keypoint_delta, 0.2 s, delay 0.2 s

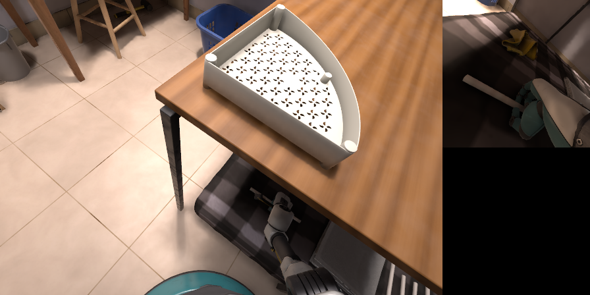R 372 904 230, 0 100 0, 62 0 78, 1, tips 17 36 105, 20 57 106, 6 45 62, -10 43 57, -21 39 53. Base. Head -17 32. Camera 1018, 13 86 49, 99 -15 0

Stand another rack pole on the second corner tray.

R499489501503499502498499495t503517490i502484490m500499501r500500499l501500501 B500500500
